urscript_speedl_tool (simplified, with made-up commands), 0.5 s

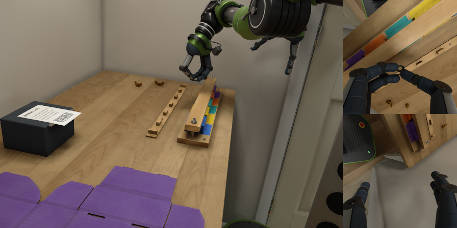R 382 212 1090, -33 91 24, -74 -41 54, 126, tips 0 -75 146, 12 74 147, -12 74 147. L 101 284 970, -3 100 -3, -79 -4 -61, 1, tips 0 10 129, 12 -11 131, -12 -7 129. Base. Camera 373, 4 39 92, 100 -9 0

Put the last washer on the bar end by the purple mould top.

right: speedl(in_tool([-0.001, 0.000, 0.000, 0.00, 0.00, 0.00]), a=5)
right: rq_move(0)
right: set_thumb([0.000, 0.000, 0.000])
right: set_index([0.000, 0.000, 0.000])
right: set_middle([0.000, 0.000, 0.000])
left: speedl(in_tool([-0.120, -0.214, -0.008, 0.00, -0.02, 0.49]), a=5)
left: rq_move(255)
left: set_thumb([0.000, 0.000, 0.000])
left: set_index([0.000, 0.000, 0.000])
left: set_middle([0.000, 0.000, 0.000])
set_base([0.000, 0.000, 0.000])
